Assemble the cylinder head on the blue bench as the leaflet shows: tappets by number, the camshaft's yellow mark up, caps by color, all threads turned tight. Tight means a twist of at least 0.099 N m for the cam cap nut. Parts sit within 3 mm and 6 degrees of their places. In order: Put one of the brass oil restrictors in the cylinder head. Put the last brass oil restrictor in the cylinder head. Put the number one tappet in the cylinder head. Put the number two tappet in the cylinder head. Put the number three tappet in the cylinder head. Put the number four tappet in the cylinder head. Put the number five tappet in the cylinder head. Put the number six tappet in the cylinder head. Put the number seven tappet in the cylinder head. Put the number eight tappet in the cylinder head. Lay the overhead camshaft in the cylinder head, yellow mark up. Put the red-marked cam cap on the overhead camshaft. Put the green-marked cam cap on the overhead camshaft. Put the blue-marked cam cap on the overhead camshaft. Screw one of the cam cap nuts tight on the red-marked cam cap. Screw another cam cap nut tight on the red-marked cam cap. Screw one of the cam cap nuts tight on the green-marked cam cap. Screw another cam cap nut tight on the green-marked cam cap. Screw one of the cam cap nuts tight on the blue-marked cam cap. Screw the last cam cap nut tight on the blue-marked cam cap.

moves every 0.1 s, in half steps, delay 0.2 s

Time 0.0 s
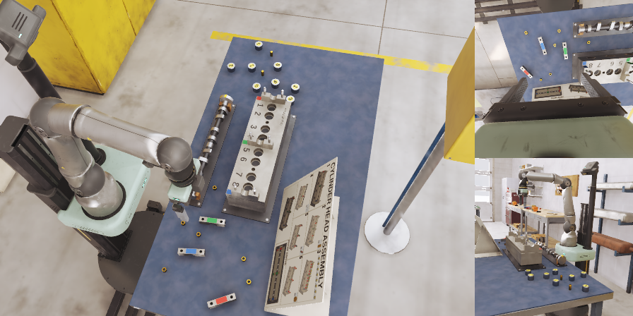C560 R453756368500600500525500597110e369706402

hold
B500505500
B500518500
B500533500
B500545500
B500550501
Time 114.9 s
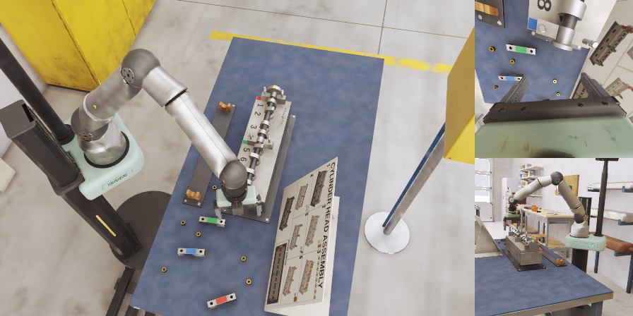C560 R480804369501600493599500512108e424703432

R474522401504490500500
R474524401502490501500
R476524402502488501500
R476524402504488500500
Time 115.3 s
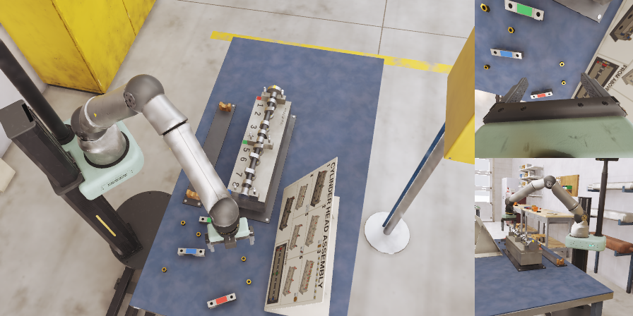C560 R474809347500600496598500520108e426710416

R475526404504490500500
R478532412502490501500
R480540422502490501500
R486546442503494499500
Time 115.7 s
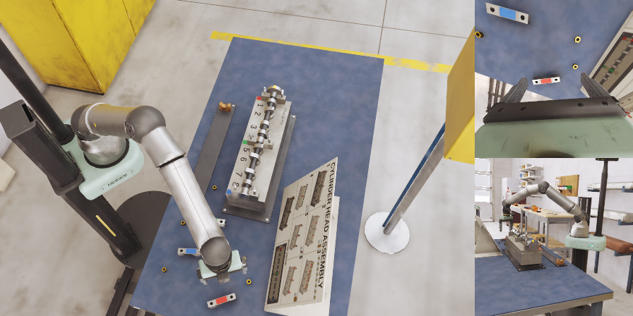C560 R469815326500600499596500528108e426721399

R491546464
R498536486
R500524496
R500514500
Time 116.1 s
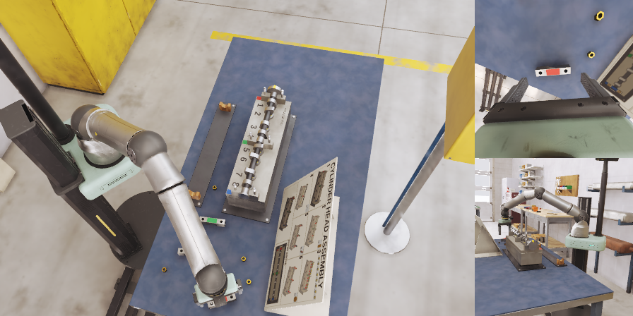C560 R467824318500600500595500531108e426730390

hold
hold
hold
hold
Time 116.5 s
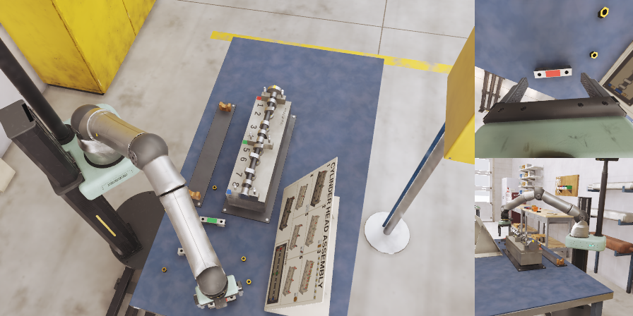C560 R467826318500600500595500531108e427731390

R497516501
R496534503
R499540502
R500534500
R500524500
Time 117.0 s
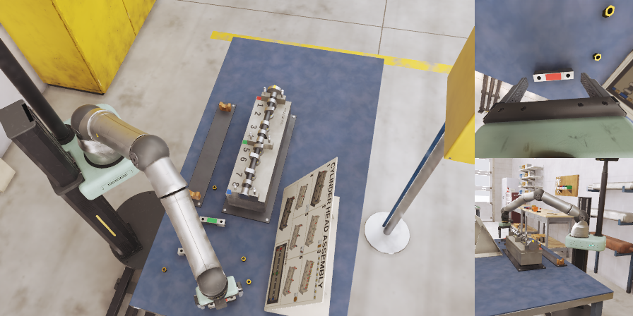C560 R466832318500600500595500531108e427733389

R500516500
hold
hold
R500500500500500500460
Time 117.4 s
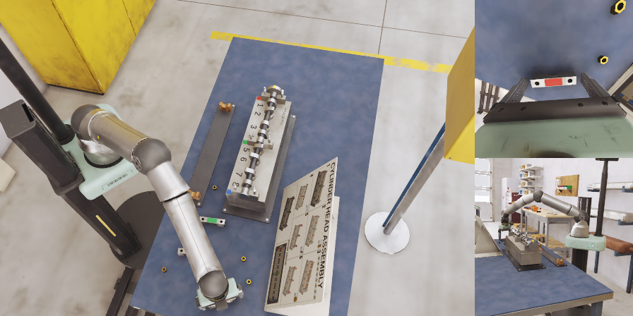C560 R466836318500600500595500531108e428735389

R500500500500500500460
R500500500500500500460
R500500500500500500490
R500500500500500500490
